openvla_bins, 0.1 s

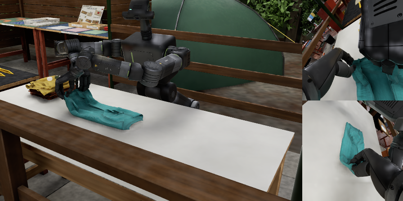R -341 -65 1568, -7 92 39, 60 36 -72, 0, tips 12 53 119, 22 52 124, 3 58 126, -12 50 122, -28 52 109. L -405 -24 1468, -6 92 39, 97 15 -18, 0, tips 17 -47 120, 20 -62 126, 4 -59 125, -13 -53 121, -28 -55 109. Base. Camera 600, 1 -93 -36

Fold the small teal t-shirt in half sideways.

133 123 124 130 127 129 0 128 128 128 128 128 128 128 128 128 128 128 128 128 128 128 132 123 124 129 127 130 0 128 128 128 128 128 128 128 128 128 128 128 128 128 128 128 128 128 128
